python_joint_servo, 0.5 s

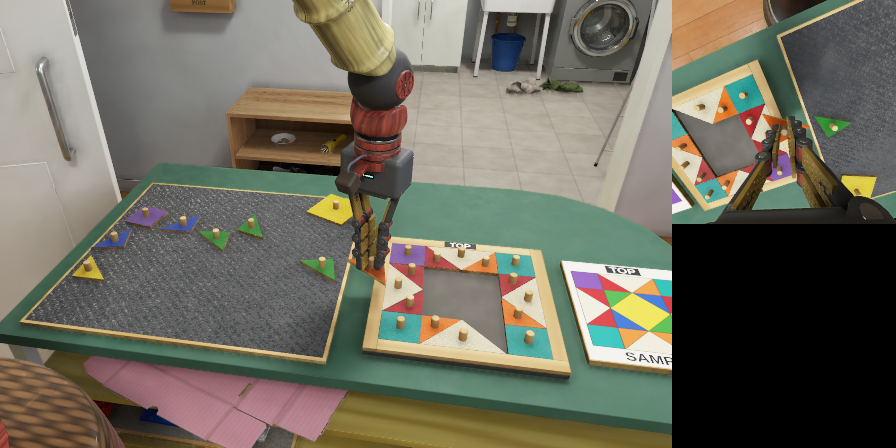R joints 31 25 32 84 1 39 -15, 545 -310 937, 0 1 -100, 28 96 1, 10. Torso joints 287. Camera -115 -405 1430, 82 19 -55, 22 -98 -1
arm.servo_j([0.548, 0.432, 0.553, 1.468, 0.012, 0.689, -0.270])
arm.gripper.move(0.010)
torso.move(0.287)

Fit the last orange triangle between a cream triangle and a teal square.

arm.servo_j([0.753, 0.560, 0.502, 1.324, 0.004, 0.761, -0.342])
arm.gripper.move(0.007)
